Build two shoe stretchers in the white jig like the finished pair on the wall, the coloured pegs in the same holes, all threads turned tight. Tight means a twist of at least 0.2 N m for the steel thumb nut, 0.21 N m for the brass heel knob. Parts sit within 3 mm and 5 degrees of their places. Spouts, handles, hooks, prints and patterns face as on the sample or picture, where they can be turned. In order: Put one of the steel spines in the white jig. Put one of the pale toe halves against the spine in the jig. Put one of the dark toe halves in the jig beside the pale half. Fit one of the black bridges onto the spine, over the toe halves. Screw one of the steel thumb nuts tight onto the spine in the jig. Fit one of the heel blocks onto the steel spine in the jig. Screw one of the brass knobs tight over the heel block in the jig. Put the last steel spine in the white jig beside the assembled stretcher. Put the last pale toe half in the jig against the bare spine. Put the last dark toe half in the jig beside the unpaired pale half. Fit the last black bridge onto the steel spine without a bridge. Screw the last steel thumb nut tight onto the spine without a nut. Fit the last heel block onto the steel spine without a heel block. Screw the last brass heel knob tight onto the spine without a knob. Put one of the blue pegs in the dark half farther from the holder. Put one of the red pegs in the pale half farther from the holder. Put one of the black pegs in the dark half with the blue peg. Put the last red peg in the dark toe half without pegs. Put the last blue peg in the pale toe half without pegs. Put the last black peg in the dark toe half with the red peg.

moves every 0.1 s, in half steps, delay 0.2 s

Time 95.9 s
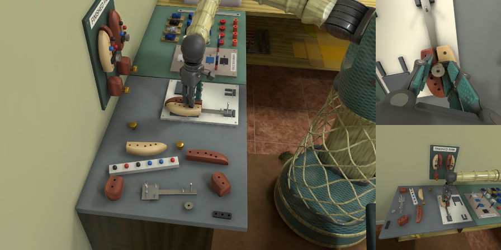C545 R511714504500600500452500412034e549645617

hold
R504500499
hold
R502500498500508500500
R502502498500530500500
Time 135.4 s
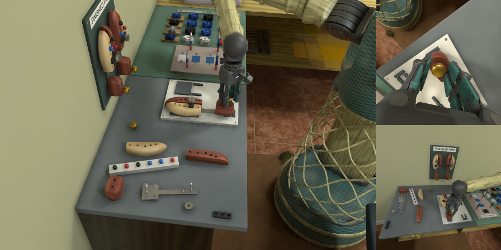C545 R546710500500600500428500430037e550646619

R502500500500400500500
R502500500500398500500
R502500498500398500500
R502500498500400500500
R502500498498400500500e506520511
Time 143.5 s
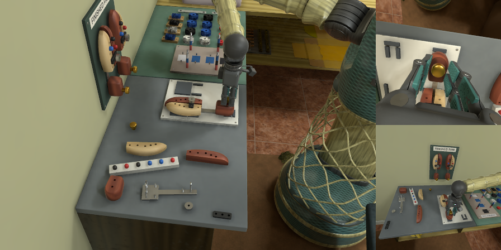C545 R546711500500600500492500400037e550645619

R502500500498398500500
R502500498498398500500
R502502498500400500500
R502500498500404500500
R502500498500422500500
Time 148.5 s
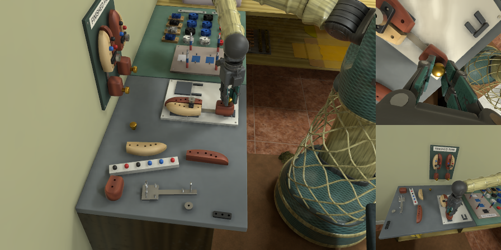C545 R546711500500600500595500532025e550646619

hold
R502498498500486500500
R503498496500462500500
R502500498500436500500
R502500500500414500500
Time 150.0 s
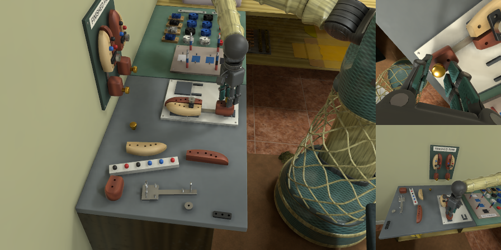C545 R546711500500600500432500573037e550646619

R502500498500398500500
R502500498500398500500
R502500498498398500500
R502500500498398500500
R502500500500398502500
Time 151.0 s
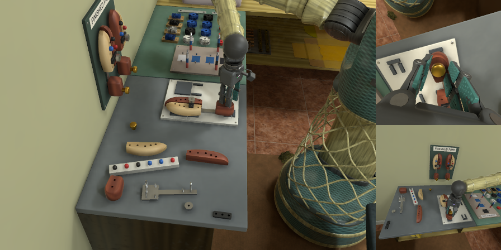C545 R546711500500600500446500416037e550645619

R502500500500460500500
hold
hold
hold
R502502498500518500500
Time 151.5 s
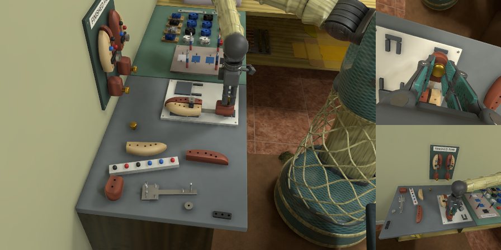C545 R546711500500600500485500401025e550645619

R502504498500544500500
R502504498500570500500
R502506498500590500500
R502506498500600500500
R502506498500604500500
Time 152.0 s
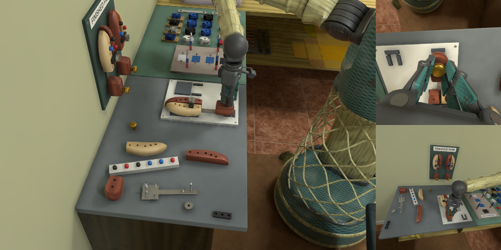C545 R546711500500600500441500419025e550645619

R502506498500604500500
R502506498502604500500
R502506498502604500500
R502506498500602500500
R502506500500602500500
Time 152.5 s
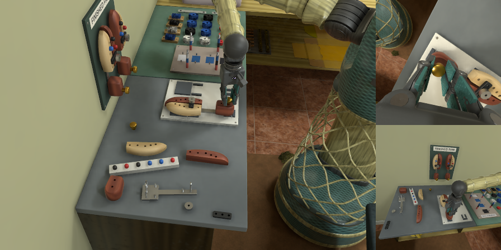C545 R546711500500600500400500493025e550645619

R500506500500604500500
R500506498502604500500
R500506498502604500500
R500506500500604500500
R500506500500594500500
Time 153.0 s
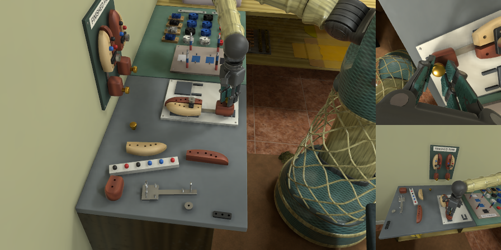C545 R546711500500600500445500584025e550645619

R502506500502578500500
R502506500502568500500
R502504500500566500500
R502504500500562500500
R502504500500558500500
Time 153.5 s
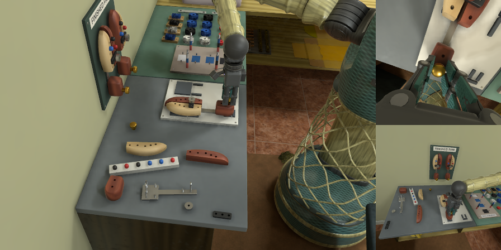C545 R546711500500600500513500599026e550645619

R502502500500544500500
hold
R502502500
R502502500502502500500
hold
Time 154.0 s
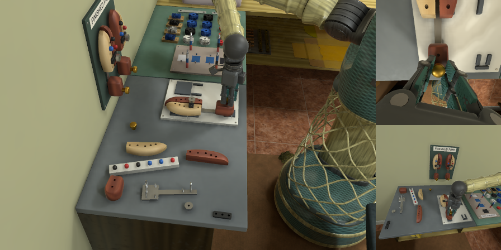C545 R546711500500600499542501591025e550645619

hold
R502502500500518500500
R502502500500532500500
R502502500500524500500
hold
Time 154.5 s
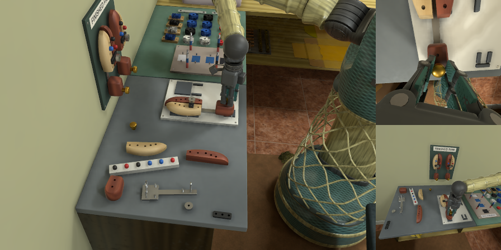C545 R546711500500600500549500587025e550645619

hold
R502502500502502500512
hold
hold
hold
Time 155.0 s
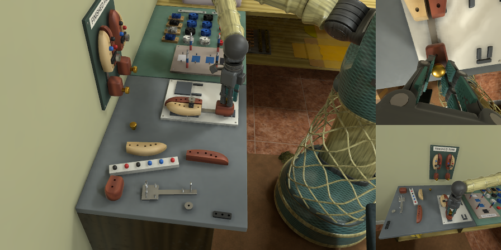C545 R546711500500600500555500583036e550645619

R502500498
hold
hold
hold
R502500500500500500463
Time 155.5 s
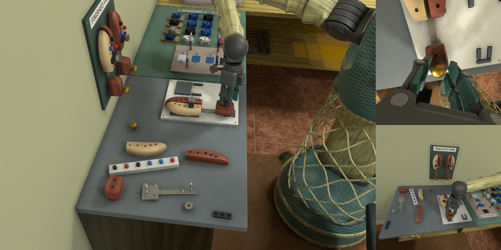C545 R546711500500600500556500583037e550644619

hold
hold
hold
R502500498500504500500
R502500498500518500500
R502500498500534500500
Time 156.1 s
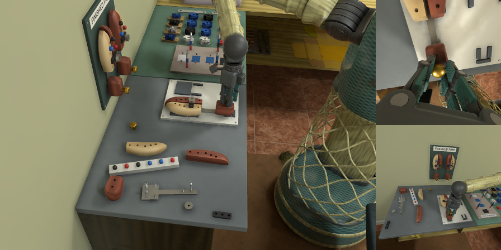C545 R546711500500600500556500583025e550645619

R502500498500542500500
R502500500500542500500
R502500500500526500500
hold
hold
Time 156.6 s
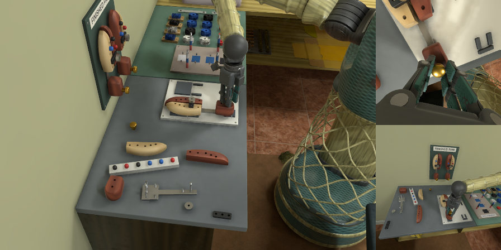C545 R546711500501600500578500563025e550645619

R502500500500502502512
hold
hold
hold
hold
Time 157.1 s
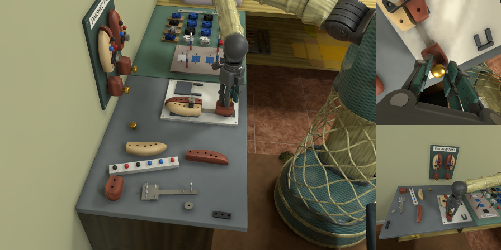C545 R546711500500600500579500561037e550645619

hold
R502496498
R502490498
R502482498
R502478500
R502476500
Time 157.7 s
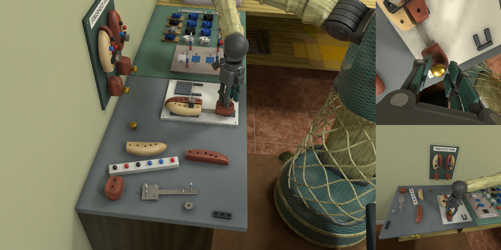C545 R546710500500600500579500561037e550645619

R502474498
R498474491502498500500
R493476482502496500503e492490488
R485476471500492500500e489478482
R479480461500488500500e485464473
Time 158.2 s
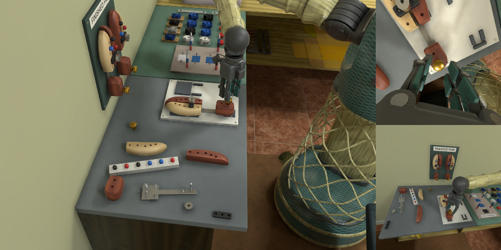C545 R546703500500600500579500562037e550643619

R471484450500486500500e480446457
R467494439500482500500
R458498424500478500500
R450500413500476500500
R442500401498472502500e472444403
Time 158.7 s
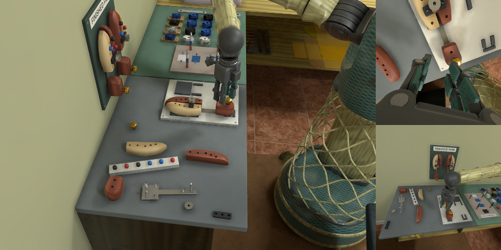C545 R538699486500600501569499572040e543624601

R437500394498468502500e473456397
R436500392498468502500e477464389
R434502389498468502500e479474388
R434508389498468502500e481488388
R434512389498468502500e483498387
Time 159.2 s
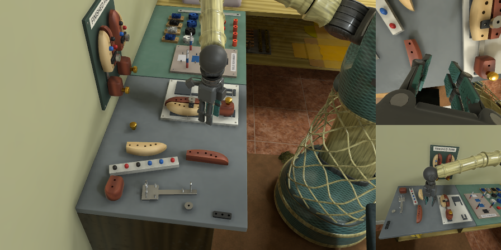C545 R521699458501600501547499588040e535611569

R436520392498468502500e487508387
R437524394498468502500e489520390
R442528403498472502500e492528396
R448528412498474502500e496530407
R455528426497478504500e497534420
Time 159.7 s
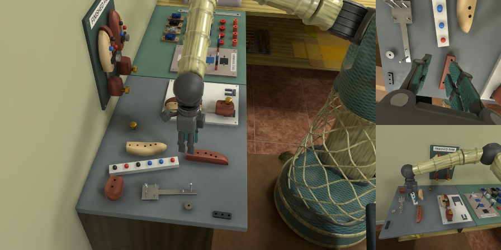C545 R505703430501600501521499598040e532612542

R461526437499482504500
R469524451500486502500
R477520463498488502500
R484516477498492502500
R490506488500496502500
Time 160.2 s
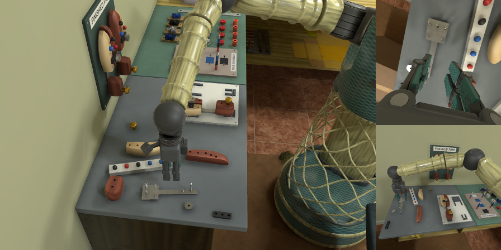C545 R494710410501600501502499600040e533619519

R497502495500498502500
hold
hold
hold
hold
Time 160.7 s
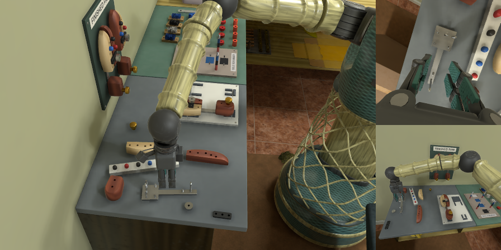C545 R491712407500600500498500600040e533621515

hold
R502498500
hold
R504498501
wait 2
Re496510507
Re491526513
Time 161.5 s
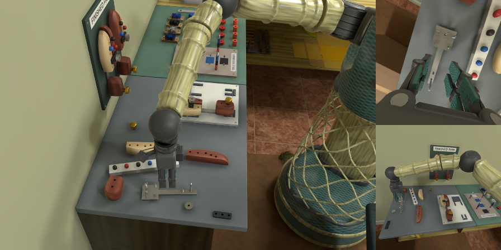C545 R491712407500600500498500600040e533621515

Re486544518
Re486550520
Re488546518
Re489548514
Re491552517
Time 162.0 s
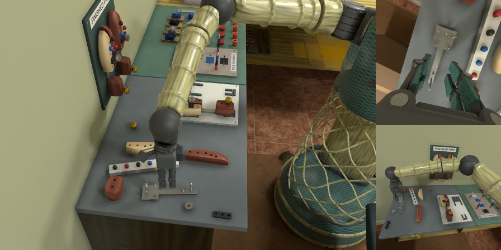C545 R491712407500600500498500600040e531629518

Re491552513
Re494548511
Re495550507
Re496554509
hold
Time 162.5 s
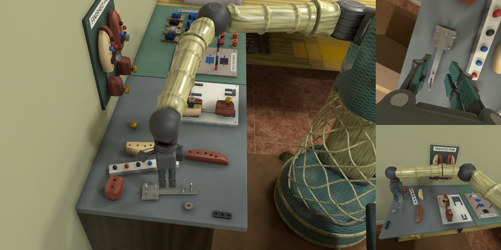C545 R491712407500600500498500600040e528644521

R502500500e499520504
hold
hold
hold
hold
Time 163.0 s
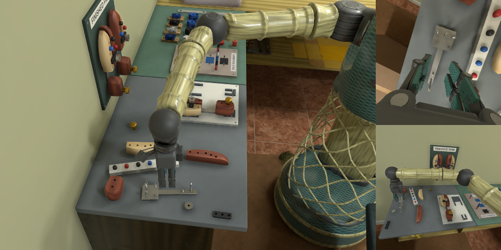C545 R491712407500600500498500600040e528650522

R502506500e498494500
R500514498500498502500
R503526496
R503540496
R500544498
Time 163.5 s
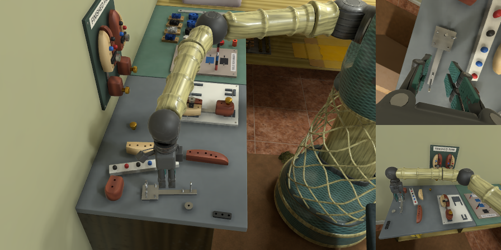C545 R491714407500600500497500600040e528650521

R502552500
R504550501e500528498
R504540501e500528500
R502528500
R502516500
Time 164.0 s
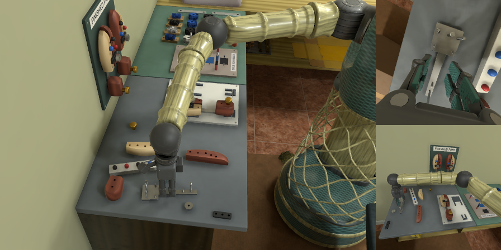C545 R491726406500600500497500600040e528654520

hold
R504502501
R502500500500500500460
R502500500
hold
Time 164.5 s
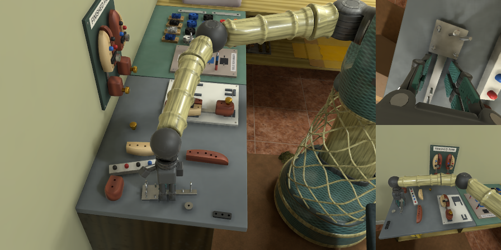C545 R491730406500600500497500600039e528656520

hold
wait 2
R502494500
R504488501
R505474505
R508462514
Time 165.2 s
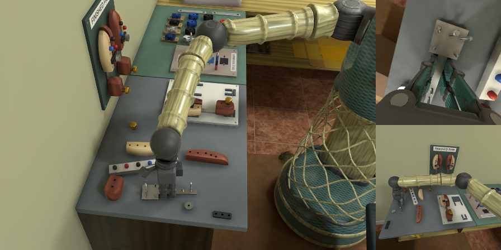C545 R491730406500600500497500600018e528656520

R511448527e493480533
R513440537500502500500e493478546
R518436552e492474560
R523436568500502500500e493476578
R529436583e496476595
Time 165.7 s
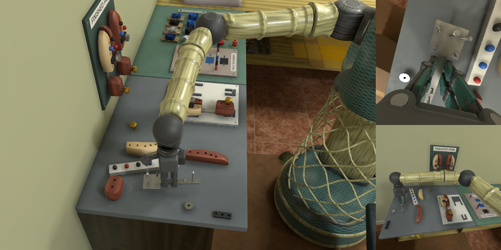C545 R493717413499600500498500600018e527650531

R533436594500504498500e499474600
R538446607e504480613
R542456618502504498500e510490624
R543470625e517496630
R542482627500504498500e524504629
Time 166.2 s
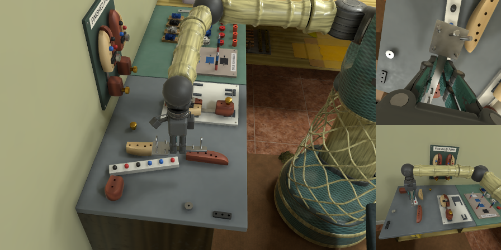C545 R500703435499600499500501600018e527645553

R544492627500504498500e531508631
R544496627502504498500e538508628
R544500627502504498500e546514629
R545500625
R545506625502504498500
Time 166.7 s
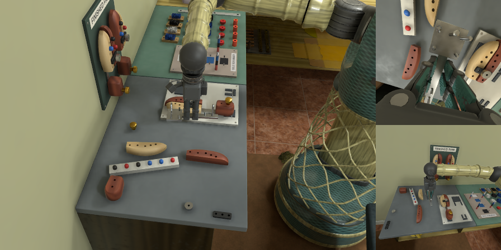C545 R512699472499600499504501600018e536646594

R544514627
R543526625500504500500
R544536621500504500500
R539540612502504498500
R534542598
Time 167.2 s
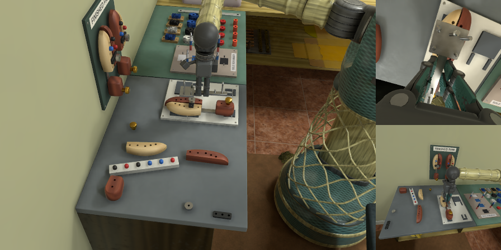C545 R523703506499600499508501600018e555650626

R529542581502502498500
R525540568500502500500
R522538555500502500500
R516534542
R509526526
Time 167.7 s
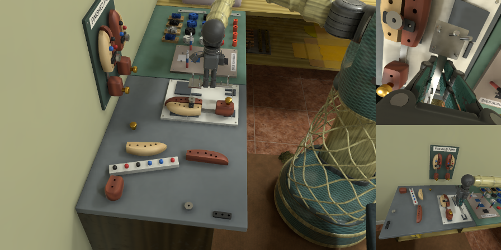C545 R530714530500600500510500600018e573654643

R506516513
R503506507
hold
R502500498
hold
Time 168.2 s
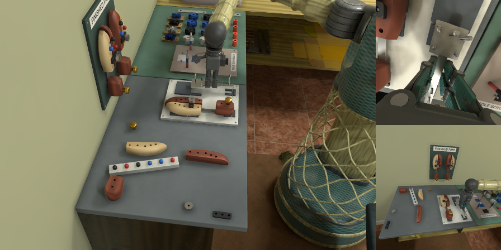C545 R532719535500600500510500599018e576654647

hold
R502498498500502502500
R502500498
hold
R503504496
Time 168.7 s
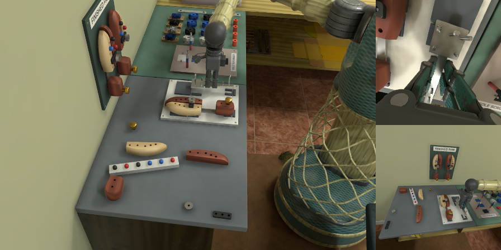C545 R532719535499600500511500599018e576654647

R503508496500502500500
R502510498
R502512498
R502514498
R502514500
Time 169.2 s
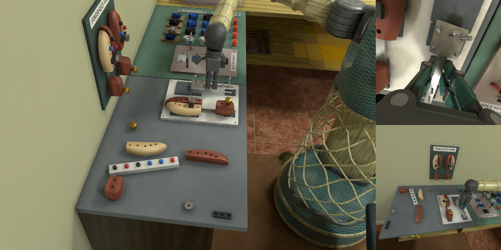C545 R532721535500600500512500599018e576654646

R502512500
R502512498
R502512498
R502512500
R502510500
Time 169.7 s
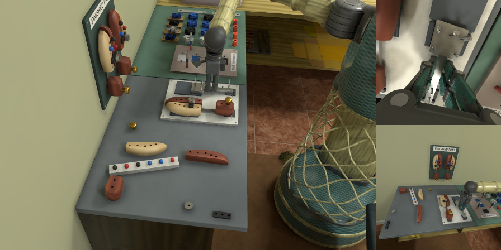C545 R532725535500600500512500599018e576654646

hold
R502502498
hold
hold
hold
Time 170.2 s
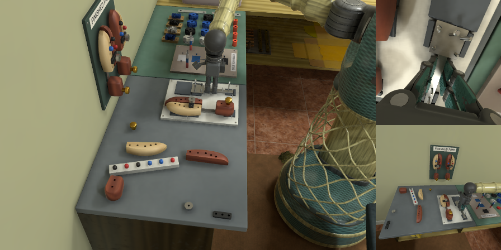C545 R532727535500600500512500599018e575654646

hold
hold
R500500498
hold
hold
R502500498
hold
R502502498498500500511
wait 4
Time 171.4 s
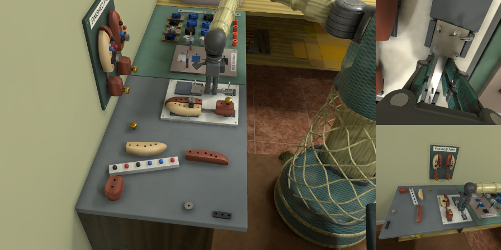C545 R532727534500600499511501599029e575654646

hold
R502496500
R502490500
R500480498
R501470496e502492502
R496462489
R491456482502500500532
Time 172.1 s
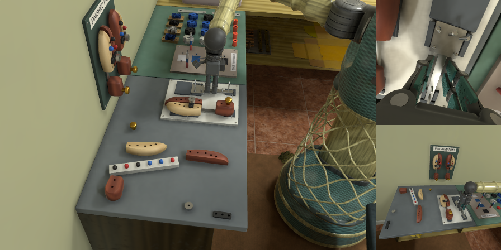C545 R532724534500600499512501599029e576653646

R481454472
R475456462500498500500
R465458450
R457458441500498500500
R451464429502498500500
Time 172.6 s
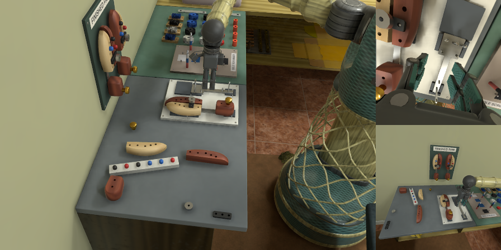C545 R527711527499600499511501599061e567653639

R442472419502496500500
R437484408500496500500
R432492401500496502500
R428496398500496502500
R428502400500496502500
